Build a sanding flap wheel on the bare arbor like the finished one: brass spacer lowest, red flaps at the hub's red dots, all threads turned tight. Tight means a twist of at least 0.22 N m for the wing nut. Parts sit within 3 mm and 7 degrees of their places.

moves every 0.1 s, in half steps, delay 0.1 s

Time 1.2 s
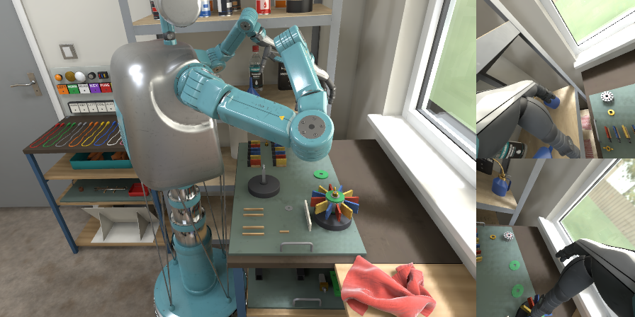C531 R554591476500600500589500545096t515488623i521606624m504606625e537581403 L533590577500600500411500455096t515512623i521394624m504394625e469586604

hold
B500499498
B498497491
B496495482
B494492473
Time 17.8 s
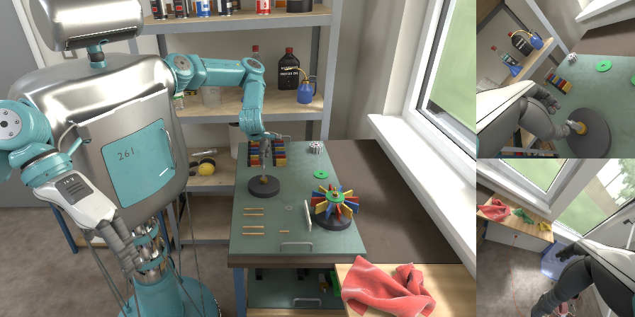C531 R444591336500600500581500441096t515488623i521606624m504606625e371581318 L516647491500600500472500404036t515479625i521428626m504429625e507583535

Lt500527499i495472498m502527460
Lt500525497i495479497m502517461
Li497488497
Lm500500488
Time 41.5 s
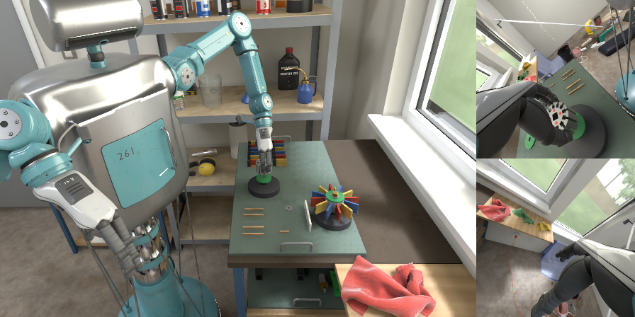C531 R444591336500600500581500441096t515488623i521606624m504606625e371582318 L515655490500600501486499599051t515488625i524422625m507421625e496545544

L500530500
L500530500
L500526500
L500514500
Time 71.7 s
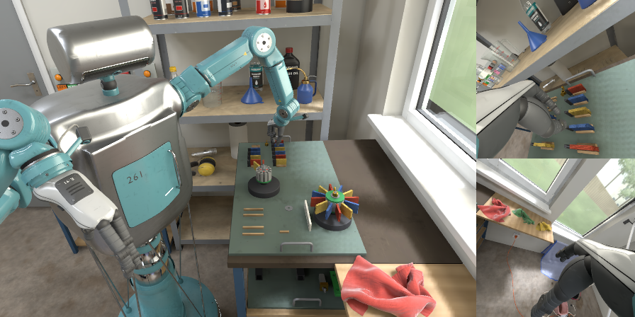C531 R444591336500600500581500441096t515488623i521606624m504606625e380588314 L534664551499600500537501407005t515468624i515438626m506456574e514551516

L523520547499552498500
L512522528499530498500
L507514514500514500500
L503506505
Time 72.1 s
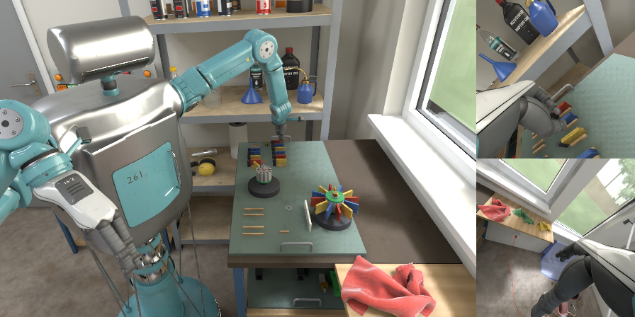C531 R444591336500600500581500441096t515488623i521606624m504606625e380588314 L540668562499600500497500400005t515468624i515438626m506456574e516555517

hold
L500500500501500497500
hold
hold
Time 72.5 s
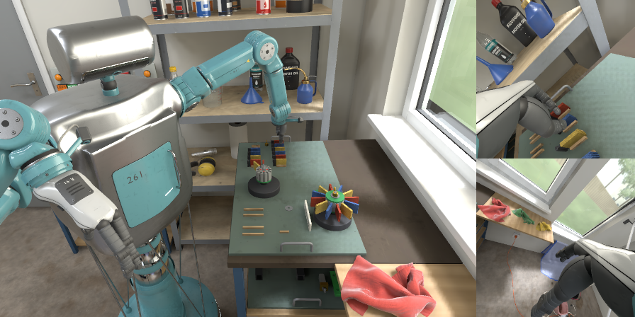C531 R444591336500600500581500441096t515488623i521606624m504606625e380588314 L541669563500600500495500400005t515468624i515438626m506456574e516556517

hold
L500510500
L498522501
L499528503
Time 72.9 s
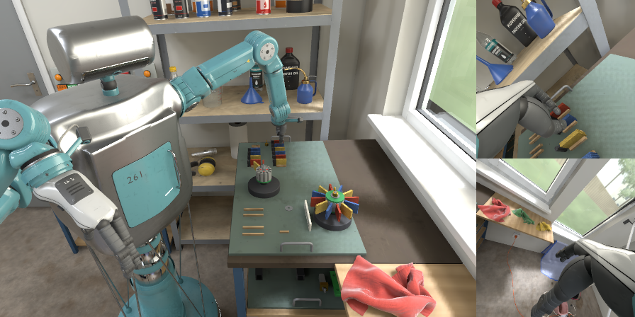C531 R444591336500600500581500441096t515488623i521606624m504606625e380588314 L541669563500600500495500400005t515468624i515438626m506456574e516557517

L501524502t500499501i500503500
L500514500t500497501i500505500
Lt500496500i501505500
Lt500494500i501506500
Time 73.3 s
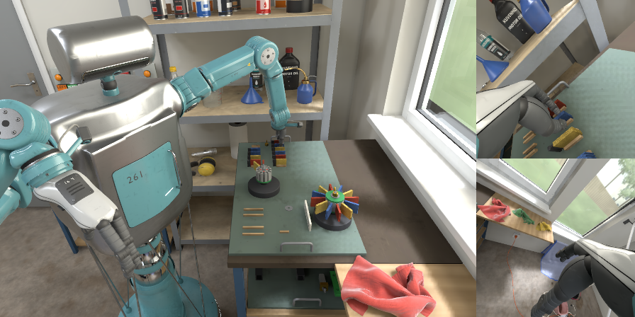C531 R444591336500600500581500441096t515488623i521606624m504606625e380588314 L541674563500600500495500400003t515467625i516441626m506456574e517561519

Lt500494500i501506500
Lt500495500i501506500
Lt500497498i500504498
Lt501493497i501508497m500500498
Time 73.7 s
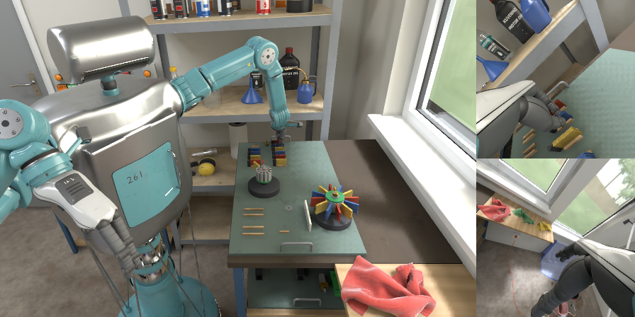C531 R444591336500600500581500441096t515488623i521606624m504606625e380588314 L541674563500600500495500400000t515463625i516445627m506456574e517561519

Lt501488495i501510495m500500497
Li501508496m500500497
Lm500500497
L500494500m500500497
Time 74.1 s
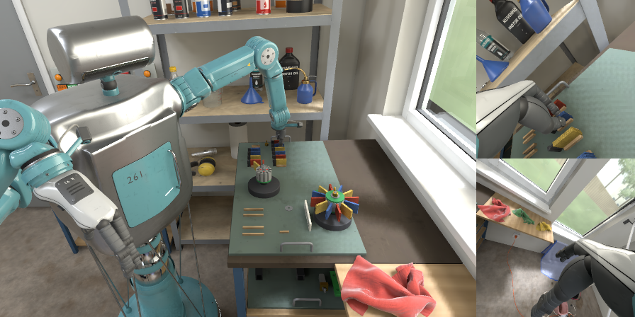C531 R444591336500600500581500441096t515488623i521606624m504606625e380588314 L541674563500600500495500400000t515462624i516446626m506456571e517561519

L500490500
L500482500t501491497i502511496m500500497
L499474498
L494460492500492500500m500500497
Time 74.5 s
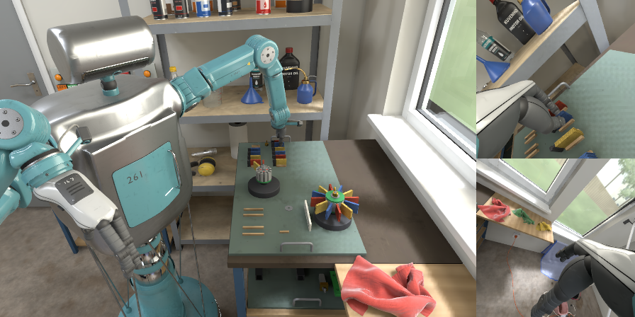C531 R444591336500600500581500441096t515488623i521606624m504606625e380588314 L541672563500600500495500400000t515462624i516446626m506456568e517559518

L490446482500478500500
L480446463501456502500m500500497
L469454444501434502500
L461466429501420502500
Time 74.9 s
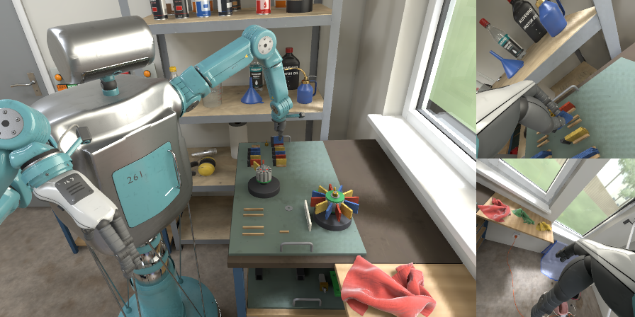C531 R444591336500600500581500441096t515488623i521606624m504606625e380588314 L538662559500600501512501401000t515462624i516446626m506456565e514550515

L459476422499412503500m500499499
L457480420498408501500
L456482421500406500500e495494503
L456482421499406503500e495494503
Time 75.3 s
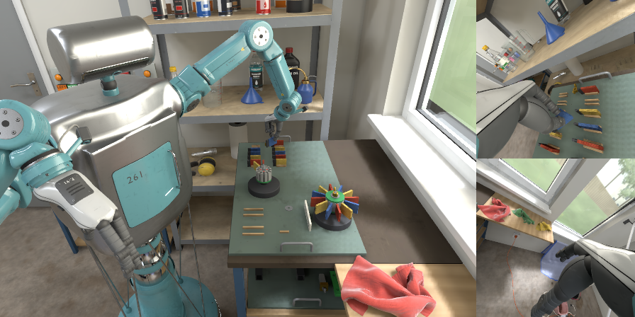C531 R444591336500600500581500441096t515488623i521606624m504606625e380588314 L529656544500600501568501427000t515462624i516446626m506455563e512546515

L457482420499406503500
L457482420499406503500
L457482423499406503500
L457480423499406503500
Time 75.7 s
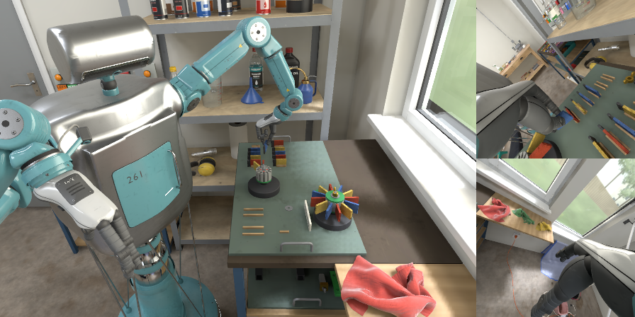C531 R444591336500600500581500441096t515488623i521606624m504606625e380588314 L520652527499600501599501487000t515462624i516446626m506455563e510543516

L457482423498406501500e468472517
L457482423498408501500
L459484426499414503500
L465494439499426503500
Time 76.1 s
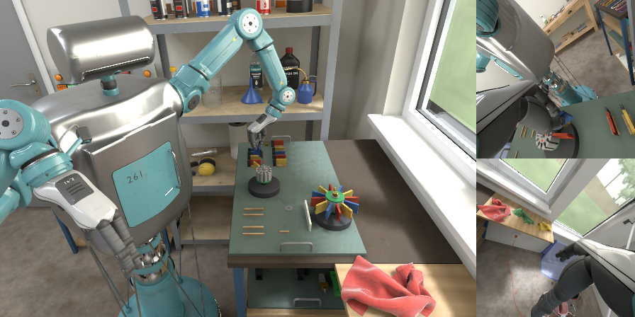C531 R444591336500600500581500441096t515488623i521606624m504606625e380588314 L510647510498600499585502553000t515462624i516446626m506455563e503537520

L473506453498440501500
L481518469498462501500
L491526484498480501500
L497520492
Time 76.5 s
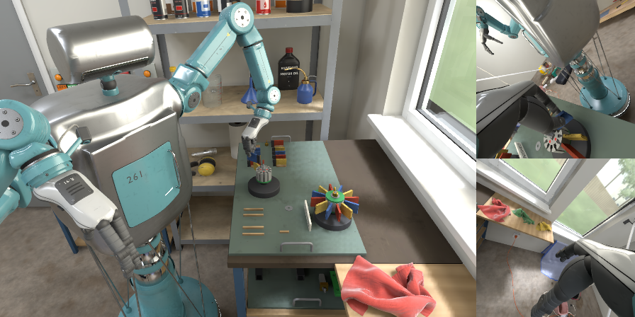C531 R444591336500600500581500441096t515488623i521606624m504606625e380588314 L504648500498600498554503584000t515462624i516446626m506455563e498535524

L499508498500498500500
hold
hold
L500500500
